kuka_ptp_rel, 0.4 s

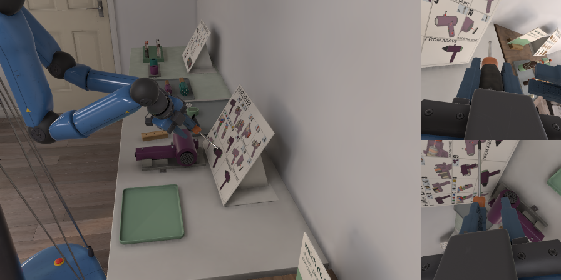R joints 39 0 119 33 -92 45, 484 -386 258, 64 18 -75, -73 -19 -66, 30. L joints -40 31 53 63 -35 -30, 546 -326 224, 27 -90 -35, -65 -44 62, 30. Torso joints 843. Base. Camera -22 -1294 802, 48 73 -49, 84 -55 1

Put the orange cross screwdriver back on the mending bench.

R: PTP_REL {A1 -3.66, A2 1.65, A3 -8.38, A4 1.31, A5 9.91, A6 11.57}
L: PTP_REL {A1 -0.01, A2 0.07, A3 -0.14, A4 0.06, A5 0.03, A6 -0.08}
L: GRIP(0.0)
